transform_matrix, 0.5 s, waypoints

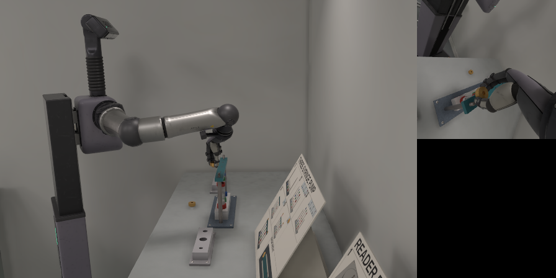R 344 -445 221, 1 1 -100, 3 100 1, 21, tips 13 22 104, 20 55 105, 5 56 105, -9 36 47. Base. Camera -210 -1712 604, 38 90 -21, 92 -40 -4
matrix: -1.000 0.029 0.006 0.344 0.029 0.999 0.014 -0.445 -0.005 0.014 -1.000 0.221; gripper: 0.021; thumb: 0.013 0.022 0.104; index: 0.020 0.055 0.105; middle: 0.005 0.056 0.105; ring: -0.009 0.036 0.047
base: 0.000 0.000 0.000

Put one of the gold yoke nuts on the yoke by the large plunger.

matrix: -1.000 -0.024 -0.002 0.356 -0.024 1.000 0.003 -0.458 0.002 0.003 -1.000 0.209; gripper: 0.007; thumb: 0.014 0.033 0.101; index: 0.019 0.049 0.103; middle: 0.005 0.051 0.103
